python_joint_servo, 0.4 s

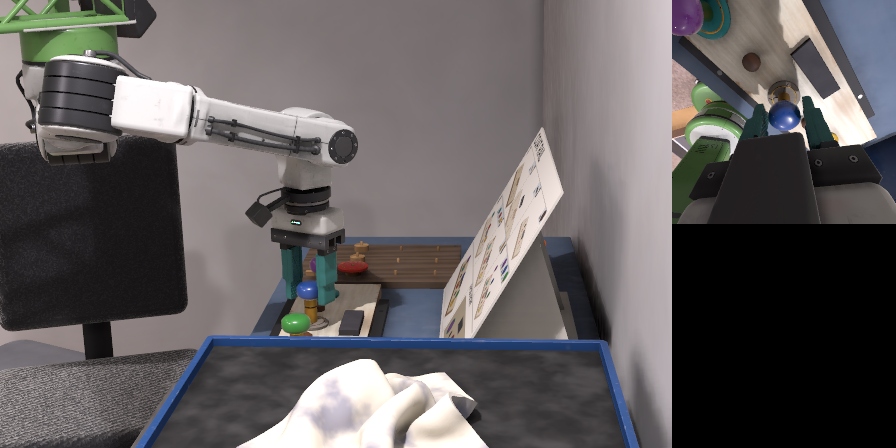R joints 112 105 -101 117 -81 73 159, 547 -310 70, 0 0 -100, 40 -92 0, 47. Torso joints 354. Base. Camera -185 -1632 572, 49 83 -26, 86 -51 -3
arm.servo_j([1.949, 1.834, -1.770, 2.036, -1.421, 1.279, 2.774])
arm.gripper.move(0.047)
torso.move(0.354)
base.move(0.000, 0.000, 0.000)

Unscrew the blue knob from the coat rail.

arm.servo_j([1.949, 1.834, -1.771, 2.039, -1.422, 1.278, 2.776])
arm.gripper.move(0.000)
